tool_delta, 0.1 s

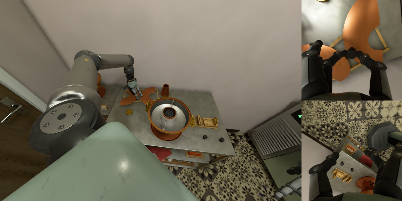R 554 513 25, 0 100 0, -79 0 -62, 66, tips 0 -42 145, 23 103 129, 0 41 147, -23 102 130. L -161 645 658, 0 100 0, -76 0 65, 21, tips 0 21 145, 23 -78 145, 0 -18 146, -23 -87 141. Base. Head 43 49. Camera 729, 0 75 66, 100 0 0

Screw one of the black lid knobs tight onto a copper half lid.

R500500500500500500501t500499500i500499500m500501500r500500500 L491520499499500483486t500485494i500501500m500522490r500497499 B500500500
